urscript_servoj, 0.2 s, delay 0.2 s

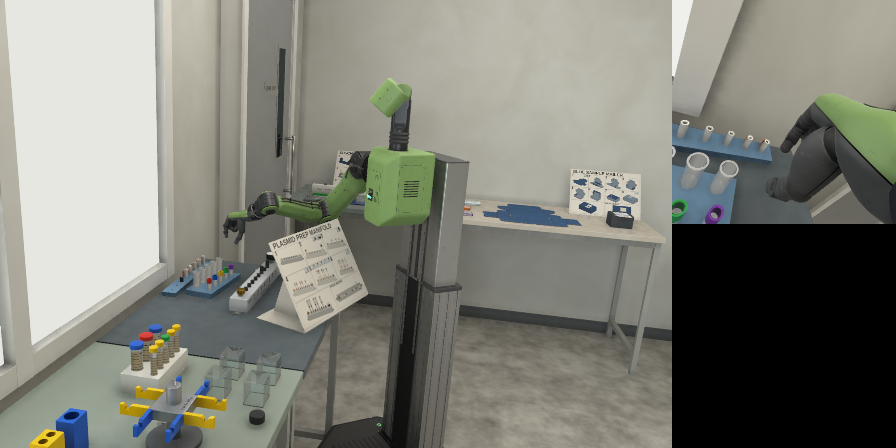R joints 0 47 115 -88 71, 473 -465 156, 20 -20 -96, 51 -82 27, 21, tips 15 22 125, 15 72 125, 6 43 74, -10 40 66. Torso joints 786. Base. Camera 1048 1674 803, -41 -87 -25, -91 41 6
servoj([0.0042, 0.8219, 2.0149, -1.5357, 1.2379])
rq_move(199)
set_thumb([0.015, 0.022, 0.125])
set_index([0.015, 0.072, 0.125])
set_middle([0.006, 0.043, 0.074])
set_ring([-0.010, 0.040, 0.066])
set_torso([0.786])
set_base([0.000, 0.000, 0.0000])

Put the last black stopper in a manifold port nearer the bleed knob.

servoj([0.2306, 0.7618, 1.8319, -1.7246, 1.2564])
set_thumb([0.015, 0.022, 0.124])
